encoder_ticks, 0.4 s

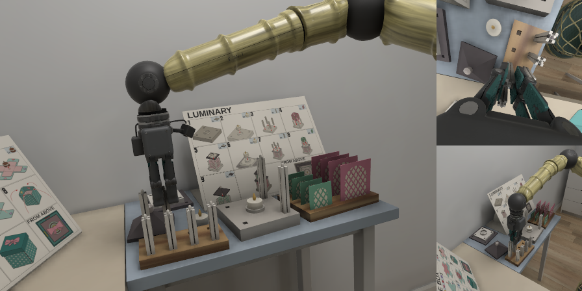R joints 115 0 74 89 116 76 -2, 644 275 119, 0 0 -100, -99 11 0, 15. Torso joints 495. Camera 30 365 335, 92 -33 -20, -36 -93 -10
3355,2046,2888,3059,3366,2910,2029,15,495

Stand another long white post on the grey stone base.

3360,2047,2892,3056,3371,2916,2027,7,495
